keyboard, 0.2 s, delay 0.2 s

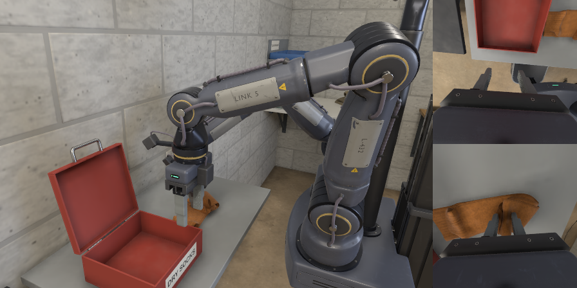R -50 519 857, 9 97 24, 35 -26 90, 28. L -44 353 540, 0 100 0, 41 0 91, 58. Base. Camera 1355, 1 35 94, 100 -3 0

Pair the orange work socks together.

R> a2 r8 s3 k1 z13
